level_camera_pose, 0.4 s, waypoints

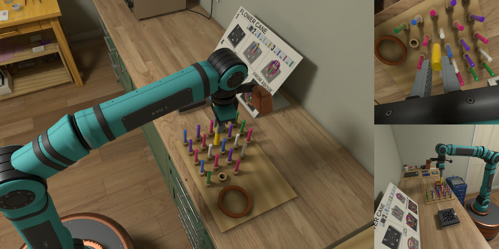R 98 653 534, 0 100 -1, -24 1 97, 17. Camera 861, 0 77 64, 100 0 0
R524663383500600499476501597017

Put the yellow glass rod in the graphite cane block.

R512664422500600500476500597000
